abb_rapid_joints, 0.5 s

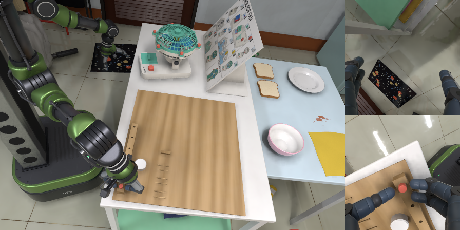R joints 63 -2 111 13 -74 159, 285 -582 825, -4 3 -100, -74 67 6, 23, tips 0 -20 130, 12 19 130, -12 20 131. L joints 14 1 62 0 -80 1, 420 307 555, 37 11 -92, -89 -25 -39, 126, tips 0 75 145, 12 -74 147, -12 -74 147. Torso joints 611. Base. Camera 258 -885 1578, 28 55 -79, 94 -32 11
T_ROB_R: MoveAbsJ [63.4,-2.2,111.1,12.8,-74.2,159.2], vmax, fine, tool0;
T_ROB_R: g_MoveTo 22.7;
T_ROB_R: Set_thumb [0.0,-20.3,129.5];
T_ROB_R: Set_index [11.5,19.3,130.5];
T_ROB_R: Set_middle [-11.5,19.7,130.7];
T_ROB_L: MoveAbsJ [14.1,0.7,62.0,0.3,-79.9,1.4], vmax, fine, tool0;
T_ROB_L: g_MoveTo 126.1;
T_ROB_L: Set_thumb [0.0,75.1,145.5];
T_ROB_L: Set_index [11.5,-74.0,146.6];
T_ROB_L: Set_middle [-11.5,-74.0,146.6];
Set_torso [611.4];
Set_base [0.0,0.0,0.0];

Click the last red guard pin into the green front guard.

T_ROB_R: g_MoveTo 4.5;
T_ROB_R: Set_thumb [0.0,-10.6,129.5];
T_ROB_R: Set_index [11.5,9.9,130.5];
T_ROB_R: Set_middle [-11.5,10.3,130.7];
T_ROB_L: MoveAbsJ [14.1,0.7,62.0,0.3,-79.9,1.5], vmax, fine, tool0;
T_ROB_L: Set_index [11.5,-74.1,146.5];
T_ROB_L: Set_middle [-11.5,-74.1,146.5];
Set_base [0.0,-0.1,0.0];
